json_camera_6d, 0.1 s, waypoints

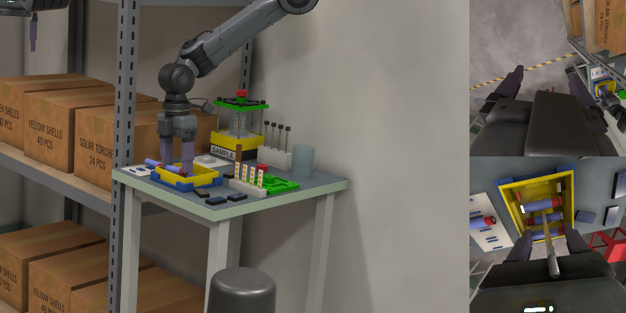R -139 20 1885, 0 98 18, 70 13 -70, 64. L -551 -274 1925, -8 96 25, 97 1 25, 94. Base. Camera 1339, 8 -96 -25
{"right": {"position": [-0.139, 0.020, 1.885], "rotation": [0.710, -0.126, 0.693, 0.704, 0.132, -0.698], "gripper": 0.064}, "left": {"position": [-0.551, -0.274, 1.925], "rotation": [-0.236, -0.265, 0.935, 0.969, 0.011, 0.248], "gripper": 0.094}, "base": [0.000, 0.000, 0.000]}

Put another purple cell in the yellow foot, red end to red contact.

{"right": {"position": [-0.139, 0.022, 1.886], "rotation": [0.710, -0.126, 0.692, 0.704, 0.142, -0.696], "gripper": 0.055}, "left": {"position": [-0.551, -0.274, 1.925], "rotation": [-0.236, -0.265, 0.935, 0.969, 0.011, 0.248], "gripper": 0.094}, "base": [0.000, 0.000, 0.001]}
